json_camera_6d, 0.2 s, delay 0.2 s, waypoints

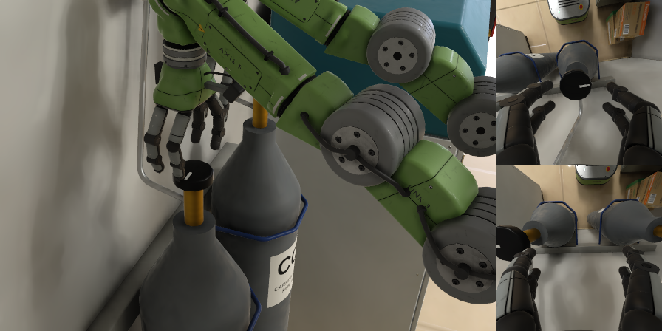R -37 -127 1114, -3 83 55, -33 51 -79, 126, tips 18 -74 147, 18 74 147, -18 74 147, -18 -74 147. L -91 -20 922, -3 83 55, -50 47 -73, 80, tips 18 48 147, 18 -47 147, -18 -47 147, -18 47 147. Camera 1794, 3 -83 -55
{"right": {"position": [-0.037, -0.127, 1.114], "rotation": [0.943, 0.209, -0.259, -0.331, 0.513, -0.792], "gripper": 0.126, "thumb": [0.018, -0.074, 0.147], "index": [0.018, 0.074, 0.147], "middle": [-0.018, 0.074, 0.147], "ring": [-0.018, -0.074, 0.147]}, "left": {"position": [-0.091, -0.020, 0.922], "rotation": [0.867, 0.297, -0.400, -0.497, 0.469, -0.730], "gripper": 0.080, "thumb": [0.018, 0.048, 0.147], "index": [0.018, -0.047, 0.147], "middle": [-0.018, -0.047, 0.147], "ring": [-0.018, 0.047, 0.147]}}

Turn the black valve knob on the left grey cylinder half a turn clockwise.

{"right": {"position": [-0.037, -0.127, 1.114], "rotation": [0.943, 0.210, -0.258, -0.331, 0.514, -0.792], "gripper": 0.126, "thumb": [0.018, -0.074, 0.147], "index": [0.018, 0.074, 0.147], "middle": [-0.018, 0.074, 0.147], "ring": [-0.018, -0.074, 0.147]}, "left": {"position": [-0.089, -0.010, 0.930], "rotation": [0.866, 0.298, -0.402, -0.500, 0.469, -0.728], "gripper": 0.070, "thumb": [0.018, 0.043, 0.147], "index": [0.018, -0.042, 0.147], "middle": [-0.018, -0.042, 0.147], "ring": [-0.018, 0.042, 0.147]}}
